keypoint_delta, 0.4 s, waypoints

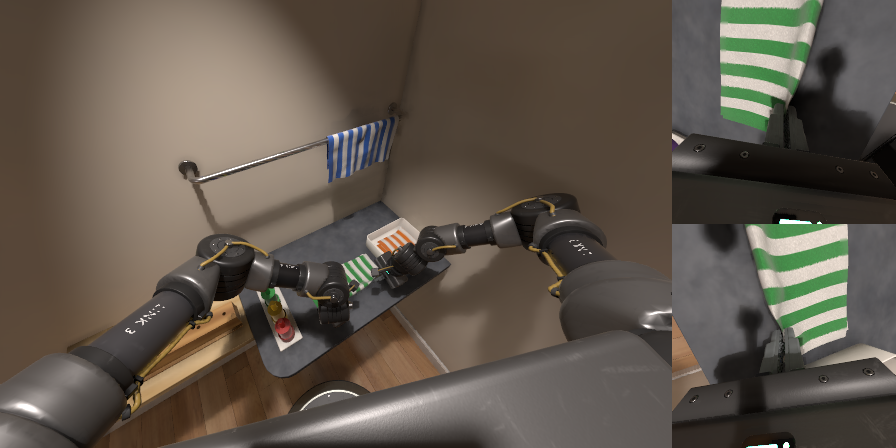R 150 749 397, -33 92 21, -50 -36 79, 5. L -14 749 293, -4 92 39, 50 36 -79, 4. Base. Head -11 49. Camera 773, 0 75 66, 100 0 0

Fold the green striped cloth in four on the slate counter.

R501495499506505489492496511 L501497499506505490492495512 B500500500
